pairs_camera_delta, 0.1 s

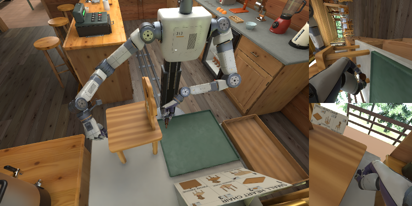R -272 186 810, 33 53 78, 31 72 -62, 0, tips 34 65 102, 21 42 63, 5 40 64, -10 38 59, -22 37 55. L 82 114 991, -7 100 -2, 100 7 -7, 8, tips 15 -30 124, 16 -60 125, 7 -45 63, -10 -43 56, -22 -41 51. Base. Camera 916, -1 -65 -76

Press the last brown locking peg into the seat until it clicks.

R: position x=+9 y=+16 z=-14 rotation rx=-0.2 ry=+0.0 rz=+0.1 thumb thumb_x=+0 thumb_y=+0 thumb_z=+0 index index_x=+0 index_y=+0 index_z=+1 middle middle_x=+0 middle_y=+0 middle_z=+0 ring ring_x=+1 ring_y=+0 ring_z=+0 little little_x=+0 little_y=+1 little_z=+0 | L: position x=+5 y=+1 z=-30 rotation rx=+0.5 ry=+9.6 rz=+11.5 grip=-8 thumb thumb_x=+4 thumb_y=-36 thumb_z=-16 index index_x=+7 index_y=+33 index_z=-18 middle middle_x=+0 middle_y=+0 middle_z=+0 ring ring_x=+0 ring_y=+0 ring_z=+0 little little_x=+0 little_y=+0 little_z=+0 | base forward=+0 left=+0 turn_left=+0.0
